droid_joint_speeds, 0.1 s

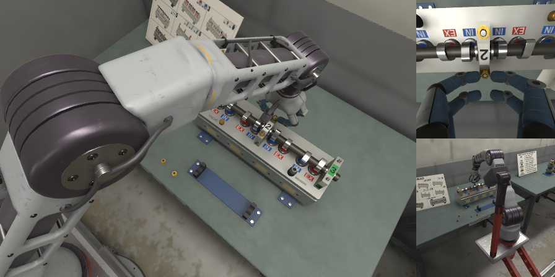R joints 15 42 73 3 53 -106, 951 -170 1062, 19 0 -98, 0 100 0, 15, tips 19 -15 131, 18 15 131, -18 15 130, -18 -15 130. Torso joints 470. Base. Camera 558 -249 1639, 32 28 -91, 65 -76 -1

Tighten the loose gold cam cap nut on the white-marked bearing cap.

[0.06, 0.05, -0.09, 0.26, 0.18, -1.48, 0.94, 0.000, 0.012, 0.000, 0.000, -0.014, 0.000, 0.000, -0.015, 0.000, 0.000, 0.000, 0.000, 0.000, 0.000, 0.000, 0.00]
